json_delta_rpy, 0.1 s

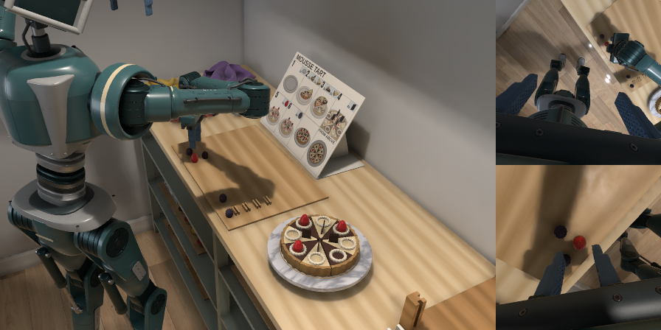R 394 -172 90, -1 -1 -100, -98 -20 1, 39. L 352 -18 520, 0 0 -100, 0 -100 0, 110. Base. Camera -751 -914 928, 74 36 -57, 43 -90 0

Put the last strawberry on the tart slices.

{"right": {"position": {"x": 0.5, "y": 0.9, "z": -4.7}}}
